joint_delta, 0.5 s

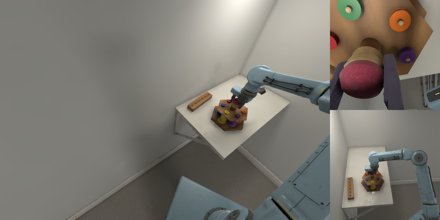R joints 31 52 65 90 154 -83 102, 611 51 140, 1 0 -100, -57 -82 0, 46. Torso joints 521. Base. Camera 10 218 655, 59 28 -76, 43 -90 0

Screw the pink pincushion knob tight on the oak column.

R478458440514536551648495 B500500500
